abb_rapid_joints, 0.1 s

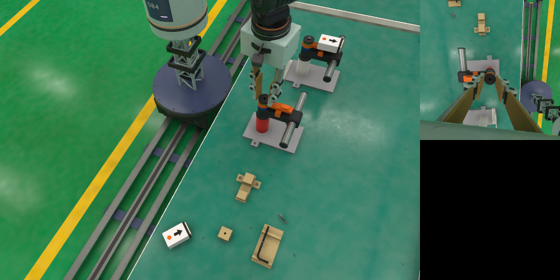R joints -52 42 101 0 37 62, 514 623 185, 0 0 -100, -17 -98 0, 35. Torso joints 189. Camera 1100 797 922, -44 -30 -85, -43 90 -9
MoveAbsJ [-52.2,41.9,100.9,-0.1,37.1,62.3], vmax, fine, tool0;
g_MoveTo 35.1;
Set_torso [189.4];

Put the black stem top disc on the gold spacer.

g_MoveTo 50.4;
